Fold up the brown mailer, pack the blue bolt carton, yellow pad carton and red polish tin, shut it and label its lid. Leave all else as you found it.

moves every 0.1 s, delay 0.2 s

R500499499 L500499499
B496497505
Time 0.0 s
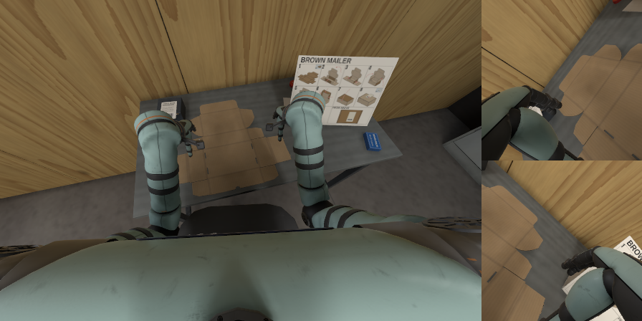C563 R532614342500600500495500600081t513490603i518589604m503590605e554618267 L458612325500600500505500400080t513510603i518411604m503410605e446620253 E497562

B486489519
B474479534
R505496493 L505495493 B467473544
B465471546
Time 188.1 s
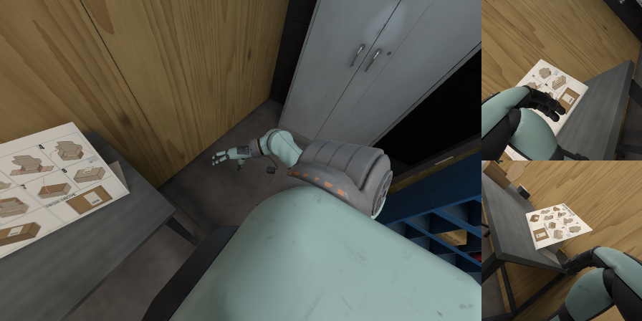C555 R492622331458591499409458498081t513490603i517589604m503589605e581609286 L400622216492591541518542411059t513497604i518425605m504425605e468615150 E448553

B501478528
B501473535
B502468540
B503463546
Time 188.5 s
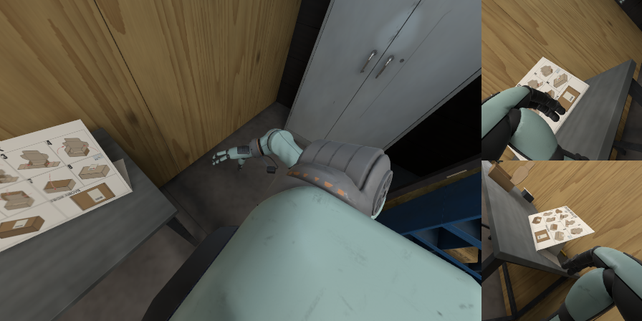C555 R492622331458591499409458498081t513490603i517589604m503589605e581609287 L401622217492591541518542411059t513497604i518425605m504425605e470615151 E448553

B503459552
B503455557
B504451562
B504448566
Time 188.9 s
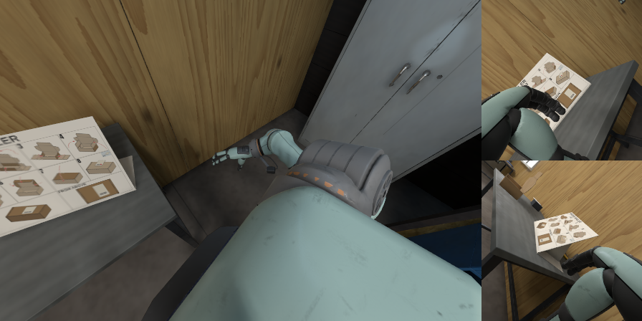C555 R492622331458591500409458498081t513490603i517589604m503589605e582609289 L401622217492591541518542411059t513497604i518425605m504425605e472615152 E448553

B505444570
B506442573
B506440576
B506438579
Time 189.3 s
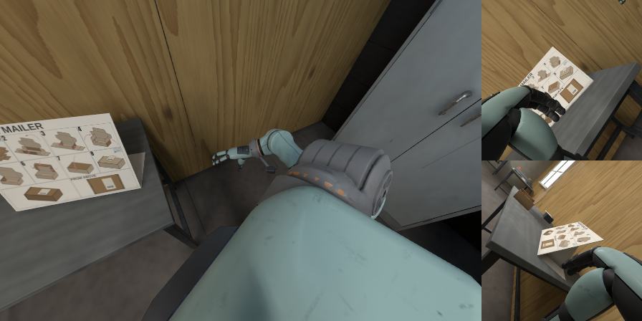C555 R492622331458591500409458498081t513490603i517589604m503589605e581609290 L400622217492591542518542411059t513497604i518425605m504425605e472615152 E448553

B506436581
B506435582
B506434582
B507434583
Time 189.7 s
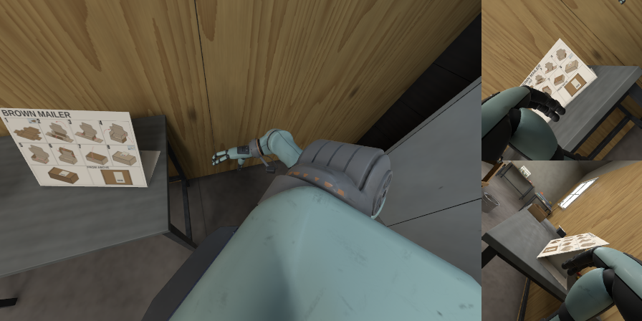C555 R492622331458591499409458498081t513490603i517589604m503589605e581609290 L400622217492591541518542411059t513497604i518425605m504425605e472615152 E448553

B507435582
B506436581
B506437580
B506438578
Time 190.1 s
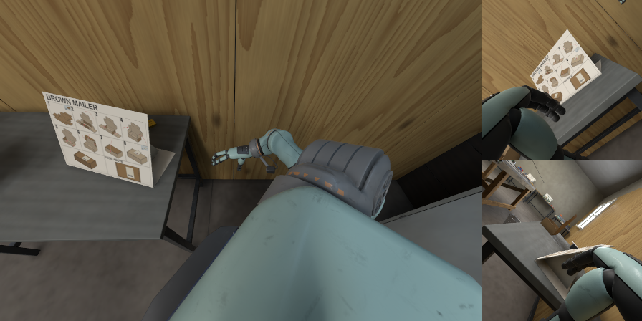C555 R492622331458591499409458498081t513490603i517589604m503589605e580609290 L400622217492591541518542411059t513497604i518425605m504425605e471615151 E448553

B506440575
B506442573
B505445570
B504449564
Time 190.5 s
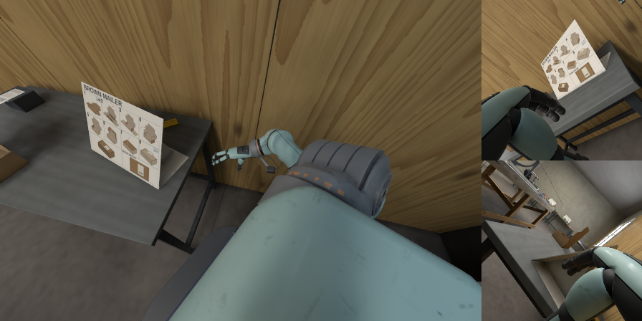C555 R492622331458591499409458498081t513490603i517589604m503589605e580609290 L400622217492591541518542411059t513497604i518425605m504425605e471615151 E448553

B504452560
B504456556
B503460551
B502464545
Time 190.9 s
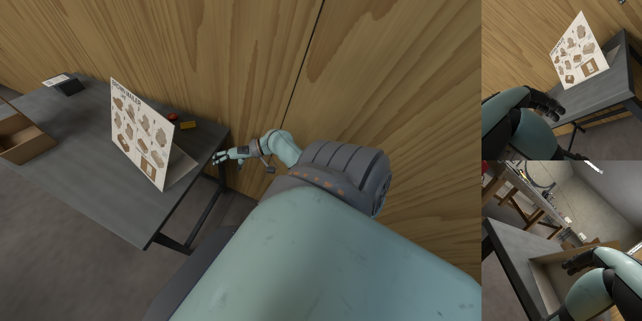C555 R492622330458591499409458498081t513490603i517589604m503589605e580609288 L400622216492591541518542411059t513497604i518425605m504425605e470615150 E448553

B502469539
B502474533
B501479527
B501484520
